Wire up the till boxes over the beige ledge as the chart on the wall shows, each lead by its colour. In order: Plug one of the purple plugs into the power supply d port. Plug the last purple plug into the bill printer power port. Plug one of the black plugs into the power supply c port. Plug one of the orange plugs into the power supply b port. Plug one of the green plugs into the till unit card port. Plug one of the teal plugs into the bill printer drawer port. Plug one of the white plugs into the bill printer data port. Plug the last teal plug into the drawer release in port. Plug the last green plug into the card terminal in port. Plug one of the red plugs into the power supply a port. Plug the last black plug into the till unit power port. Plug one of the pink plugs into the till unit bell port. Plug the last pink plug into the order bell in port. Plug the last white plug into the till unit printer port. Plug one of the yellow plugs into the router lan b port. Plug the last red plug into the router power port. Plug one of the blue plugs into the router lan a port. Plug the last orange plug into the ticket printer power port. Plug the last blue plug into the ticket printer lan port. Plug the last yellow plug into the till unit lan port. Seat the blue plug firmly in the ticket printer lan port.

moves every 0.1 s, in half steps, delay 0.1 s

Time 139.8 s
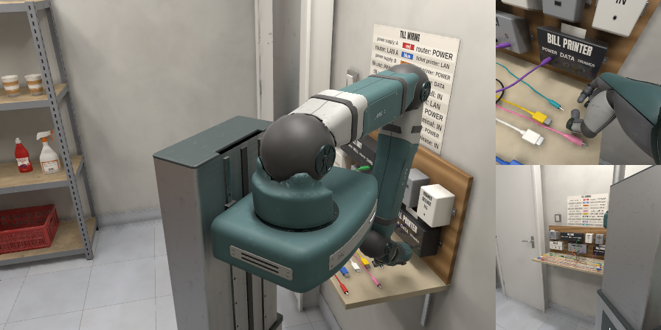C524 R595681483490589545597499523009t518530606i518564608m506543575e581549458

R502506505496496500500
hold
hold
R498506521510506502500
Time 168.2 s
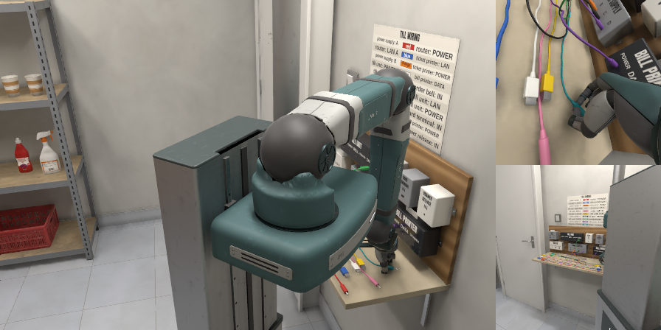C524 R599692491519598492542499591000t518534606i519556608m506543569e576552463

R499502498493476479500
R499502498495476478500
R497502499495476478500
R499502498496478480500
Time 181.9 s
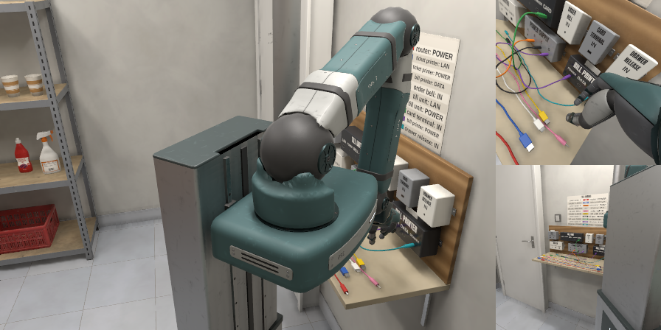C524 R586659483491596526586495551012t515528625i515566625m506544574e572522456

R482504488525526513500
R483508490525524513500
R483516490525524513500
R483526490525524513500
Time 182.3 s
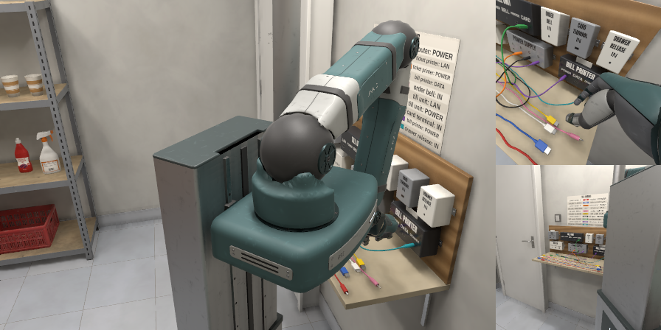C524 R582660482489589545594495533013t515527625i515566625m506544574e573528458

R483550492524520514500
R486574493520516511500
R494582496511510506500
R498574496
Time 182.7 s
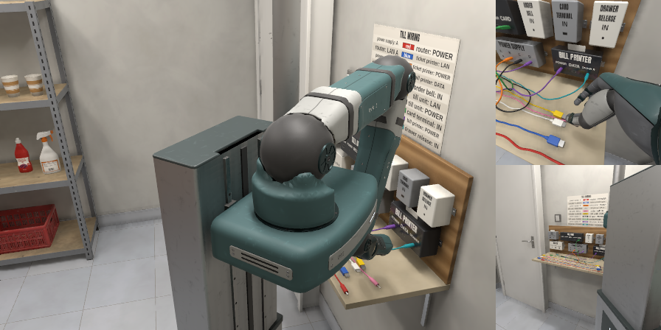C524 R579672481488579560598500519013t515527625i515566625m506544574e575545462

R499546498
hold
hold
hold
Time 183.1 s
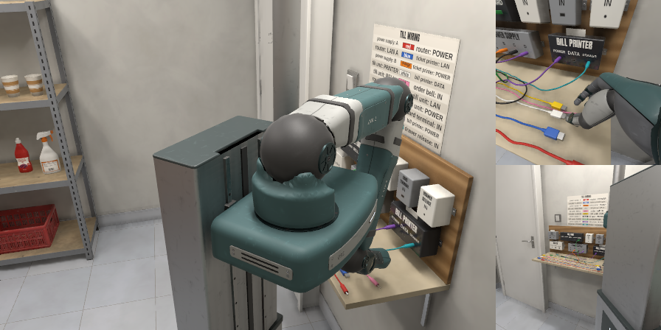C524 R579680481489579561598500518013t515527625i515566625m506544574e576557463

R495500518500496500500
R485502540500490500500
R476504559500484500500
R471506572500482500500
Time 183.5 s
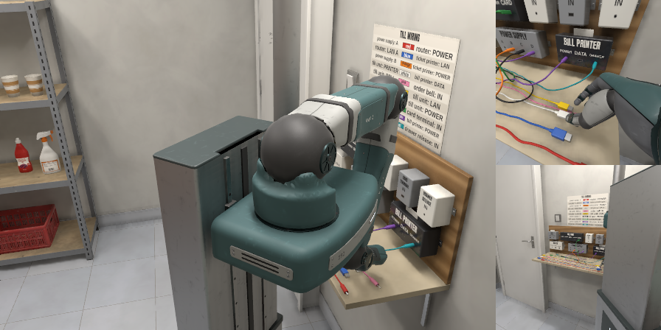C524 R576680488484579560597500525013t515527625i515566625m506544574e571556466

R471506572500482500500
R475508562500486500500
R483516540500490500500
R489522520
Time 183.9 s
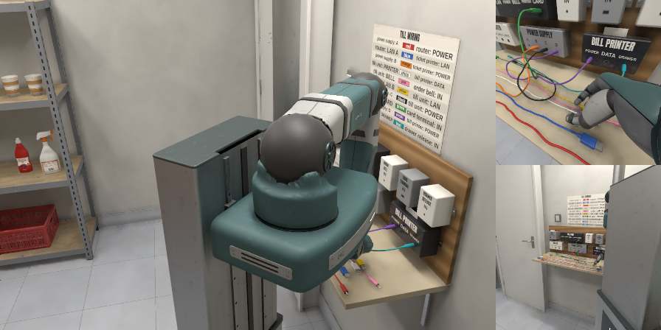C524 R571682500479579558594500534013t515527625i515566625m506544574e565555471

R496522506
R498520501
R500516500
R500514500
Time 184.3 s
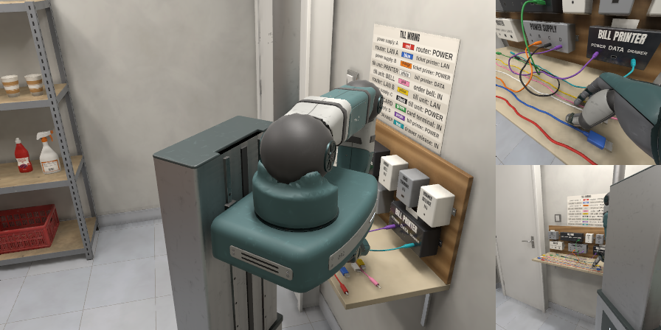C524 R570687502478579558593500536013t515527625i515566625m506544574e563561472

R500510500
R500506500
R499506498
R497504499t498500499
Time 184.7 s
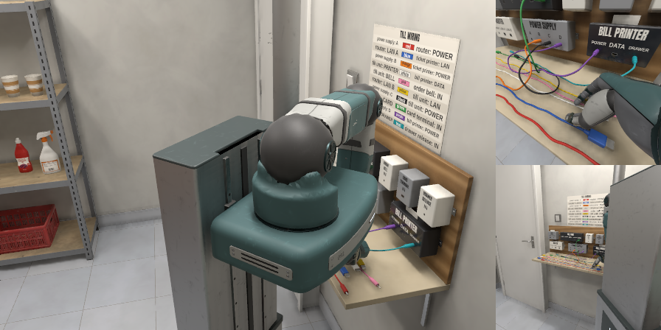C524 R570688502478579558593500536012t516527625i516566625m506544574e563562472

R500504500
R504504500
Ri499501500
R502504499
Rt498501500i499503500
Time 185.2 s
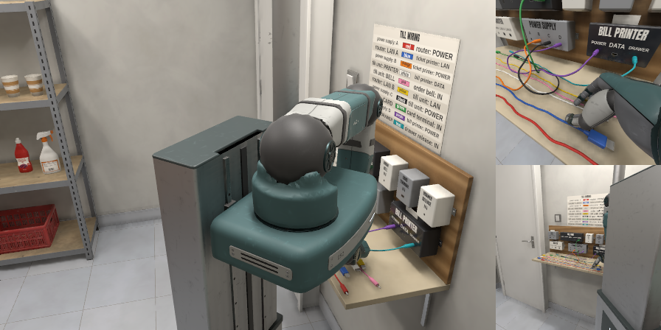C524 R571688502478579558594500535013t516526624i516565625m506544574e563562471

Rt499503500i500498500
Rt500508499i501493499m500500498
R504504500t500514497i502487497m500500497
R506504499m500500497
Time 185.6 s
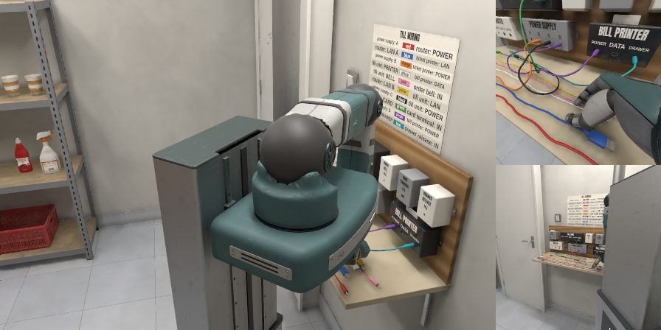C524 R571688502478579558593500535010t516528624i516563625m506544573e563562472

R509502500500502500500t498494501i499508501m500500502
R511500500t498488503m500500502
R509500500t497486503m500500502
Rt497489502i499505501m500500501
